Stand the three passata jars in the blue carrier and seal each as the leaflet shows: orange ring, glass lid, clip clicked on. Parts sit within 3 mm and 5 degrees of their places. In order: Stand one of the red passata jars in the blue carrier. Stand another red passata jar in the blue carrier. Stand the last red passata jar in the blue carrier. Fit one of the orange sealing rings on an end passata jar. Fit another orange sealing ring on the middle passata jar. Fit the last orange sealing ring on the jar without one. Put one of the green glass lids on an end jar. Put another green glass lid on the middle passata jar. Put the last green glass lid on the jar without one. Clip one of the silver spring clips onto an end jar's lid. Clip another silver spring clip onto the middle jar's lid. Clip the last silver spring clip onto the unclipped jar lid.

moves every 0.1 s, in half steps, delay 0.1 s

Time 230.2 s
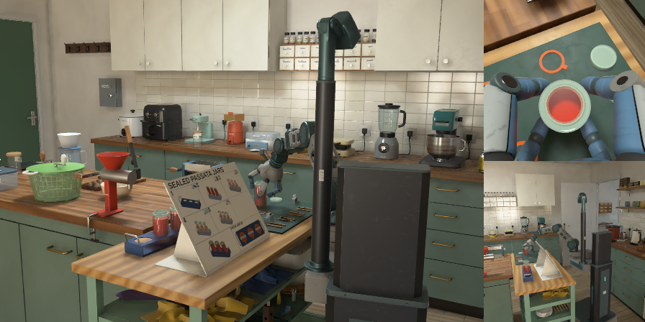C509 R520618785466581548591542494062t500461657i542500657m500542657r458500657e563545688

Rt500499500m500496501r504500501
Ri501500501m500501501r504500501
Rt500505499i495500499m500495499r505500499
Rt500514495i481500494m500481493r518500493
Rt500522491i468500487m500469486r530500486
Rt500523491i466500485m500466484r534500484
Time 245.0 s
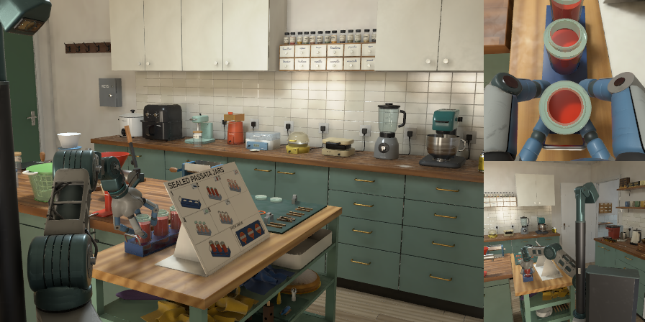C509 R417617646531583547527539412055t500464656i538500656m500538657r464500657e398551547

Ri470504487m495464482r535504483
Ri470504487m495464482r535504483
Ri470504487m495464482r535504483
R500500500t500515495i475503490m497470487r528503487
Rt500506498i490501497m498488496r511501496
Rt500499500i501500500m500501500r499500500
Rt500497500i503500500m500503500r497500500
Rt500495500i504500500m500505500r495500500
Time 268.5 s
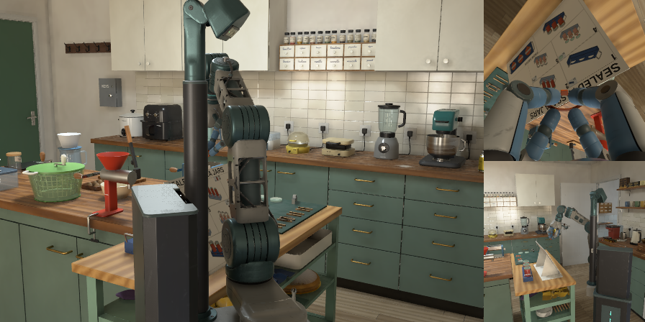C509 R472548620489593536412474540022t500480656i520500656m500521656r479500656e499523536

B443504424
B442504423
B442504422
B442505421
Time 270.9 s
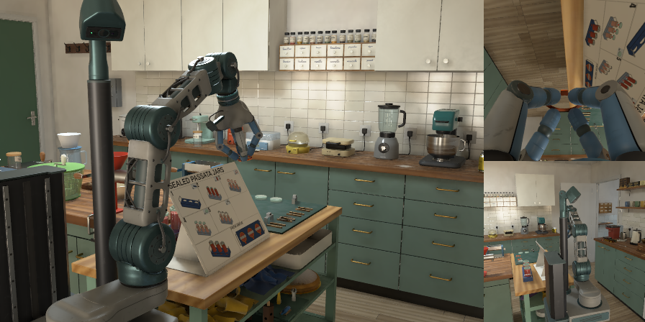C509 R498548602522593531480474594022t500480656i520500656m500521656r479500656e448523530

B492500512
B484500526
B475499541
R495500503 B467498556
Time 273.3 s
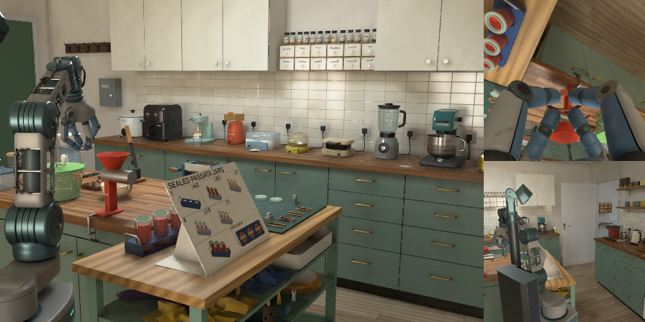C509 R370550655501593538428475564022t500480656i520500656m500521656r479500656e368522566

R560564488497470483500
R564576489498464481500
R566582488498462479500
R566584488496462479500
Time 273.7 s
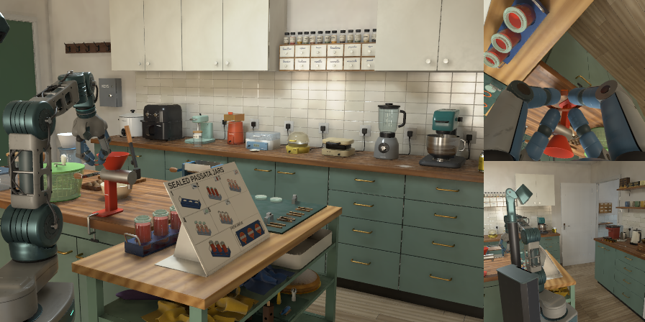C509 R381564653504593537413485547022t500480656i520500656m500521656r479500656e366522561

R566584489492460478500
R566582489490460481500
R568576490483460484500
R570568490476460489500
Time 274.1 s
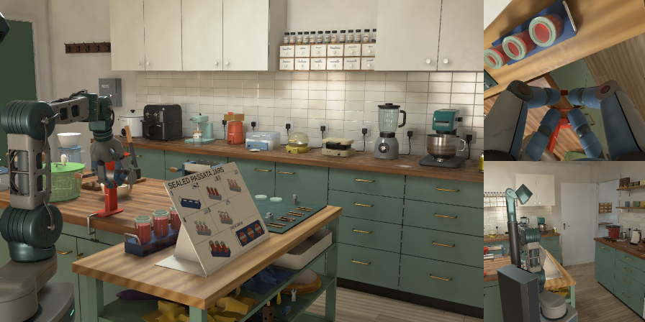C509 R395582651506594534402499520022t500480656i520500656m500521656r479500656e367522561

R569556492469462493500
R567546492465466499500
R557536494469474504500
R546532495474482505500
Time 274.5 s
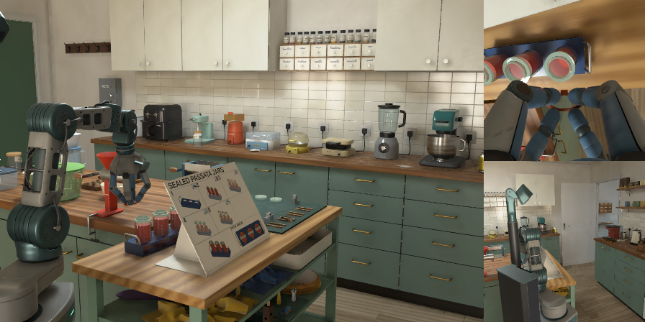C509 R410595648503599514401505490022t500480656i520500656m500521656r479500656e378524573

R531528496483490503500
R517522497492496500500
R507512497496498499500
hold
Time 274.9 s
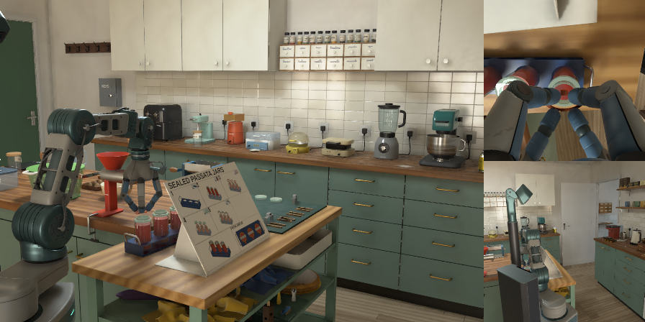C509 R417600647500600501402500481022t500480656i520500656m500521656r479500656e385528582

hold
hold
R500502500
R502506500
R502510500502502500500
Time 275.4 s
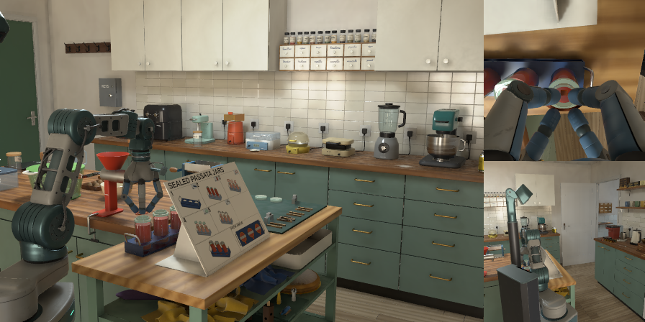C509 R417601647500600500402500480022t500480656i520500656m500521656r479500656e385528583

R502512498
R500510498
R500506500
R500502500
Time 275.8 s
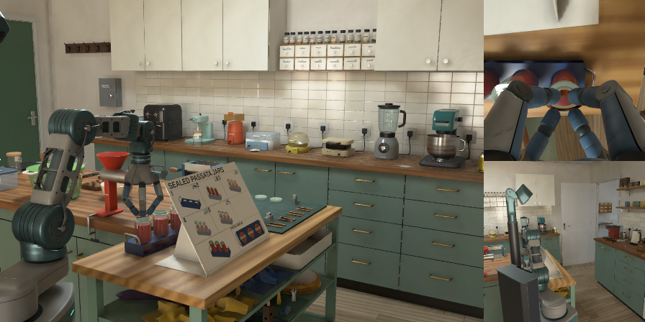C509 R418604647500600500402500481022t500480656i520500656m500521656r479500656e386528583

hold
Rt500499500i499500499m500499499r501500499
R500500500t500497501i503500501m500503501r498500501
Rt500495501i505500501m500505501r496500501
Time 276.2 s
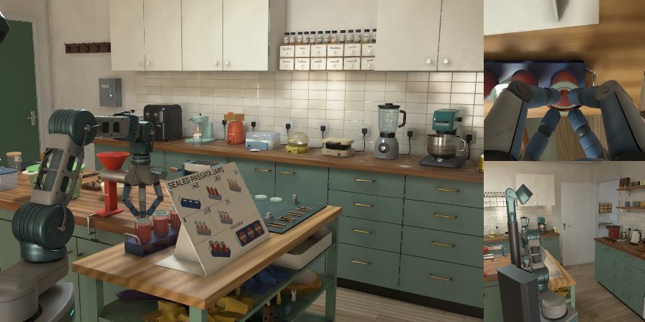C509 R418604647500600501402500481022t500479656i520500656m500521656r479500656e386528583

Ri506500502r495500502
Rt500495501m500505501
Rt500492501i508500501m500508501r494500500
Rt500492501i509500501m500508501r496500500
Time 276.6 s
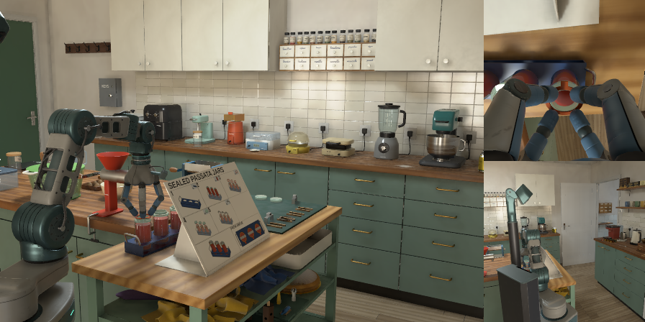C509 R418604647500600501402500481031t500474657i525500657m500524657r474500657e386528583

R500502500t500497500i504500500m500508501
Rm500502500
Rt500498500i503500500m500503500r495500500
Ri503500500
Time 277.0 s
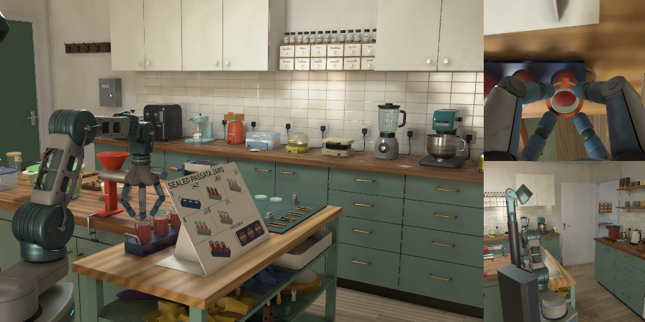C509 R418604647500600501402500481043t500469657i531500657m500532658r471500657e386528583

hold
hold
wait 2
R498490500502502498500
R498480500507508497500t500495500i504500500m500504500r496500500e482494488
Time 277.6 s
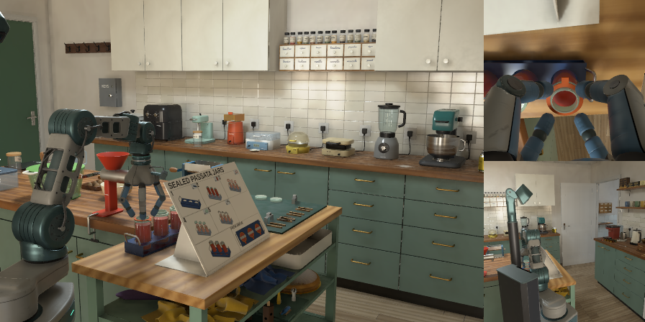C509 R418604647500600501402500481048t500467658i534500658m500534658r466500657e386528583

R492464498513518495500
R488450499522528492500i504500500
R486432499530540492500t500499500
R482418498532550495500
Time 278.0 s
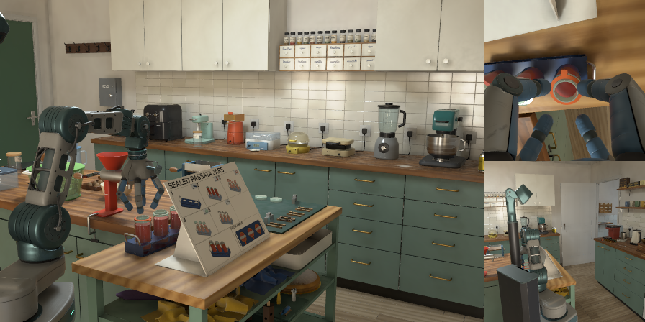C509 R416597647504599510400505494056t500462658i537500658m500537658r463500657e380526577

R479410502531554500500
R481408504527556508500
R485406503522558513500
R483406503519560516500
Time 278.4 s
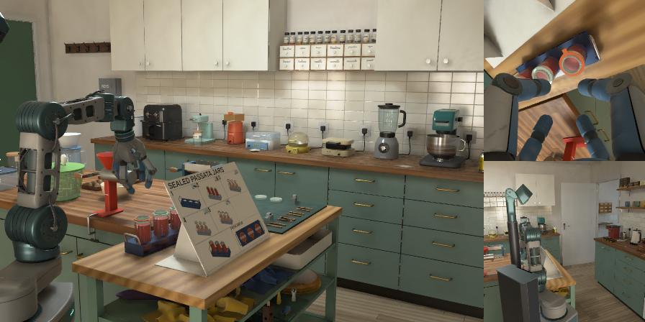C509 R413578648513595529406502534056t500462658i538500658m500538658r463500657e372522565

R481408504520562521500
R481414504526560524500
R483426503533558526500
R479440502540556525500
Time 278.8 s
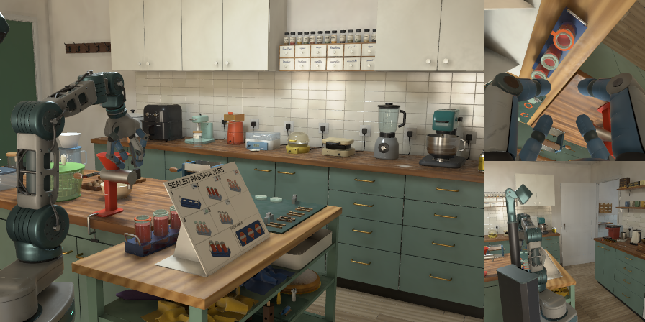C509 R409558649515591538432482571056t500462658i538500658m500538658r463500657e372522561

R479460502542546523500
R481478502539534519500
R489490502530522513500
R491496502521512507500
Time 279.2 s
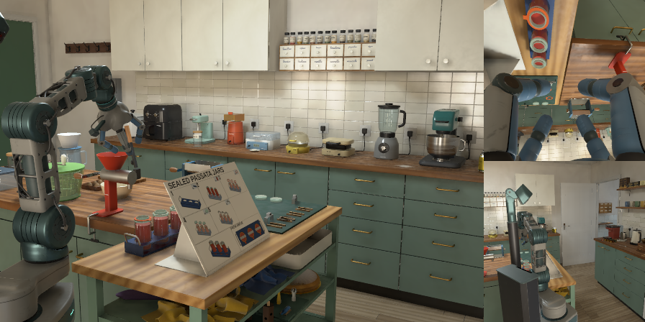C509 R405549650518579558464451579056t500462658i538500658m500538658r463500657e371522549

R494500501511504504500
hold
R502500498500500500500
hold
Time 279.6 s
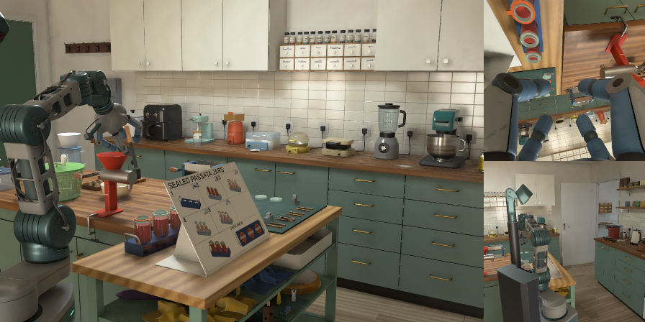C509 R404548651519574565471441576056t500462658i538500658m500538658r463500657e370523544

hold
B500500499
B502500492
B507500480
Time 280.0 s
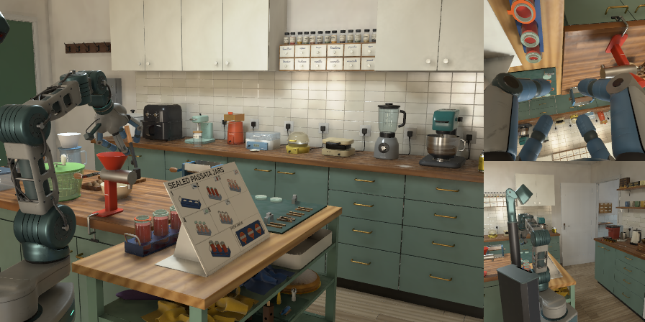C509 R404548651519574564471442576056t500462658i538500658m500538658r463500657e369523544

R504500499 B511500465
B515499452
R502500498 B518499441
B521499435
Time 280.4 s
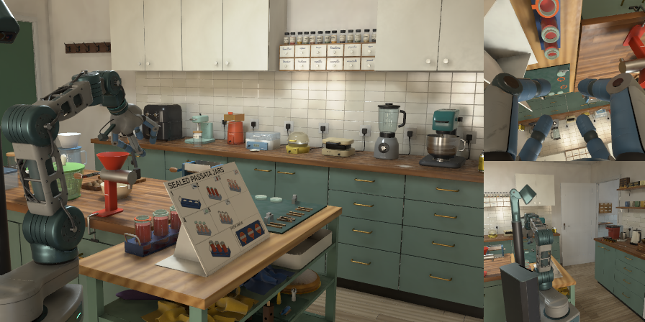C509 R421548644526574562478442578056t500462658i538500658m500538658r463500657e377523542

R502500498 B523499431
B523499429
B522499431
B521499436
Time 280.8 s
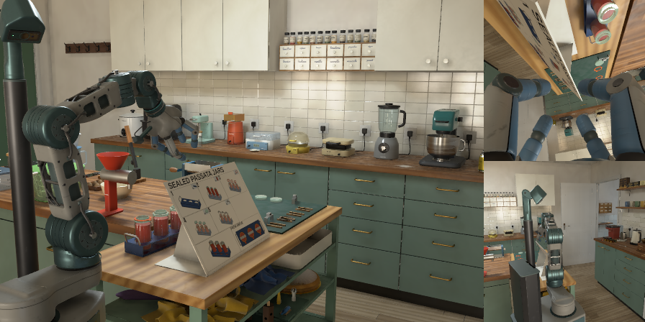C509 R457548625538574555495442581056t500462658i538500658m500538658r463500657e391523534

B518499443
B515499453
B511499466
B507500481
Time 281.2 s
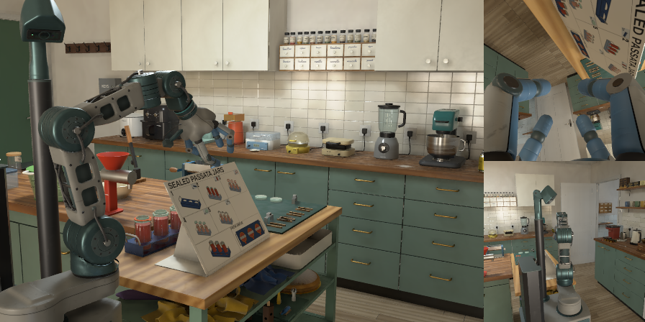C509 R483548603547574548510442581056t500462658i538500658m500538658r463500657e402523525

R495500503
B502500502
B505500505
B510500508
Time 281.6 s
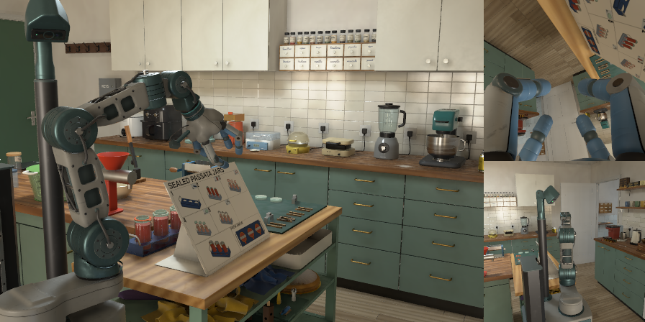C509 R487548599549574546512442580056t500462658i538500658m500538658r463500657e404523523

B513500510
B516500512
B520500515
B524500518
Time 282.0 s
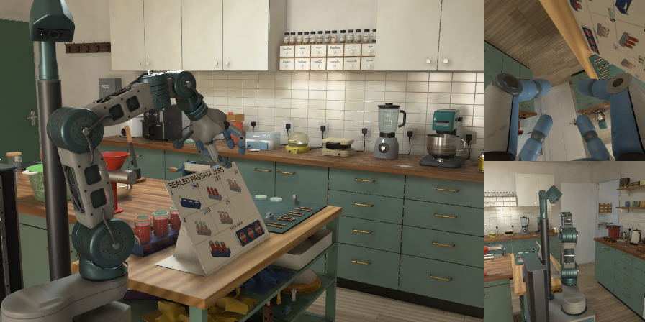C509 R489548599548574547510442581056t500462658i538500658m500538658r463500657e408523521

B527500520
R500500502 B531500523
B534501526
B537501528
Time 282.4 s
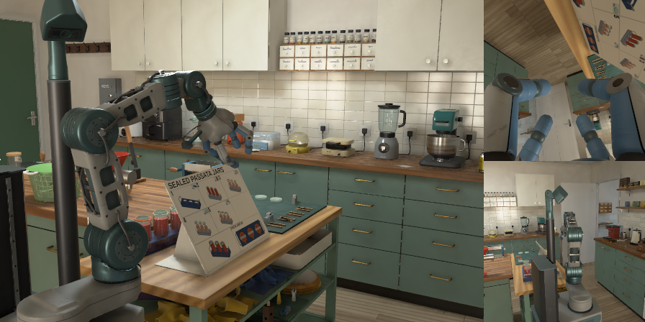C509 R494548599545574550506442581056t500462658i538500658m500538658r463500657e418523517

B540501528
B543501529
B546501533
B549501535
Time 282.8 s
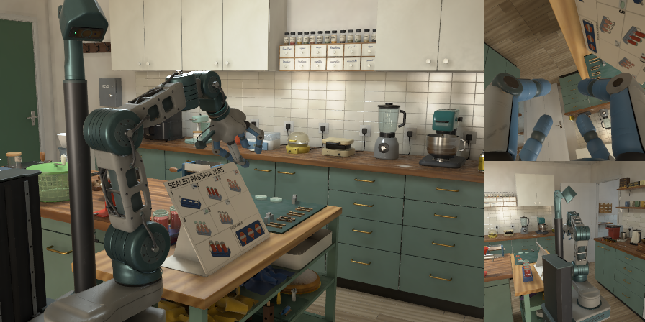C509 R501548601540574554498442581056t500462658i538500658m500538658r463500657e432523513

B552502537
B554502539
B556502540
B559502541
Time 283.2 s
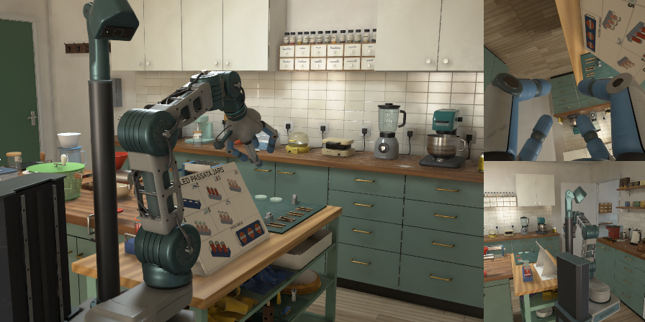C509 R509548604535574558490442581056t500462658i538500658m500538658r463500657e452523509

B561503544
R500500500 B563503545
B565503545
B567503546
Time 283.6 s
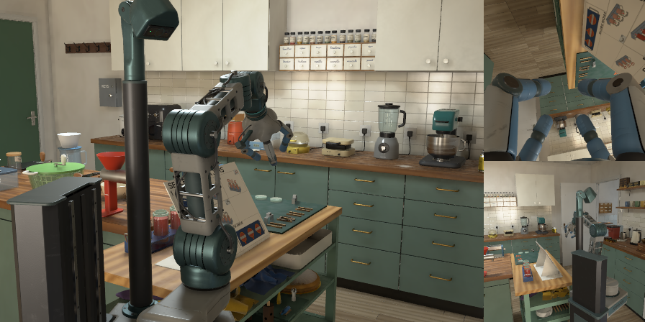C509 R520548610525574562478442578056t500462658i538500658m500538658r463500657e475523507

B568503548
B569503548
B571504549
B572504551
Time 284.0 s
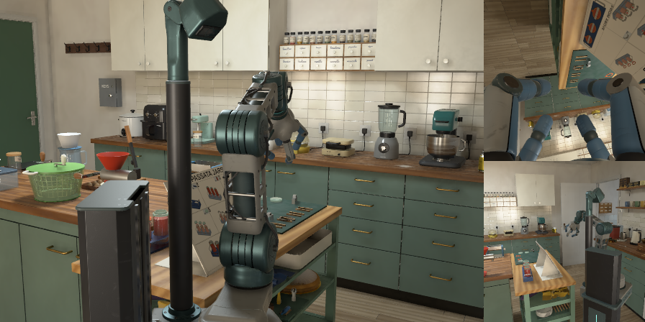C509 R530548617516574565467442574056t500462658i538500658m500538658r463500657e501523508

B572504550
B573504549
B574504550
B574504551
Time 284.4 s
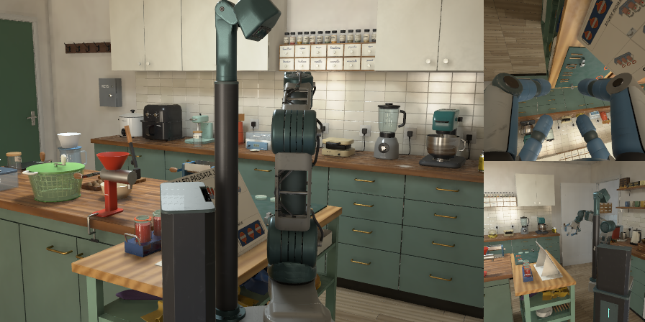C509 R540548626505574567455442568056t500462658i538500658m500538658r463500657e529523514

B574504551
B574504551
B574504551
B574504551
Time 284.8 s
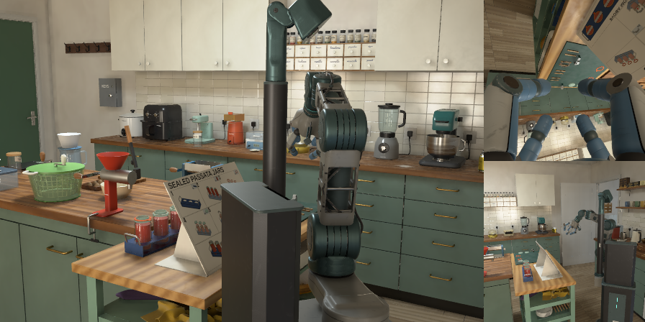C509 R548548637494574567445442560056t500462658i538500658m500538658r463500657e556523525

B573504550
B572504550
B571504549
B570504548
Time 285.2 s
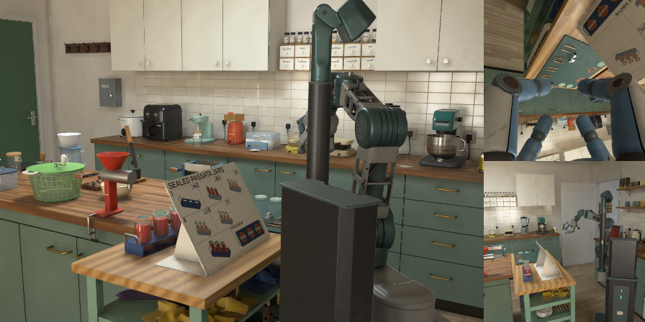C509 R554548647485574565437442551056t500462658i538500658m500538658r463500657e580523539

B569503547
B568503546
B566503546
B564503545
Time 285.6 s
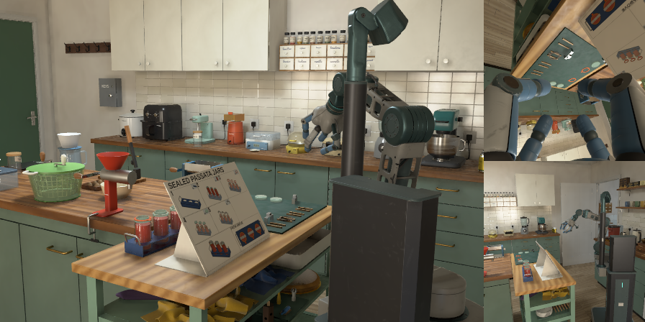C509 R559548661474574562429442540056t500462658i538500658m500538658r463500657e601523557

B562503543
B560503542
B558503540
B556503537
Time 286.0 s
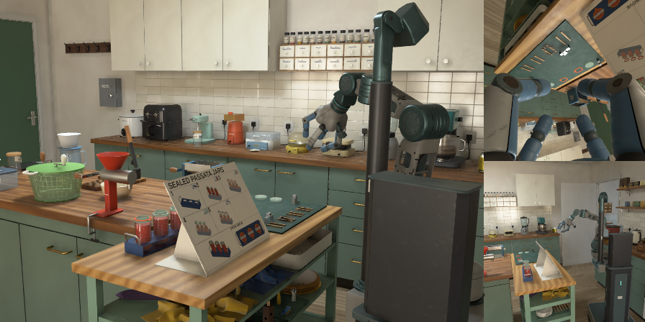C509 R561548672465574557424442529056t500462658i538500658m500538658r463500657e617523575

B554502535
B551502532
B548502531
B545502530
